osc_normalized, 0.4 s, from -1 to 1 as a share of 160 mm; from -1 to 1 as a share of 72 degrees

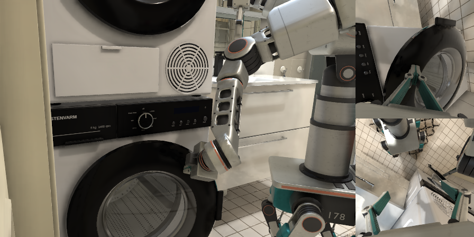R 414 63 1061, 0 0 -100, 0 100 0, 144. L 532 333 641, 46 -72 -52, -3 57 -82, 0. Camera 369 1180 1014, 23 -95 -23, -97 -24 3

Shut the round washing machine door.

[0.000, -0.001, 0.000, 0.000, 0.000, 0.000, -1.00, 0.178, -0.259, -0.003, -0.048, -0.034, 0.003, 1.00]
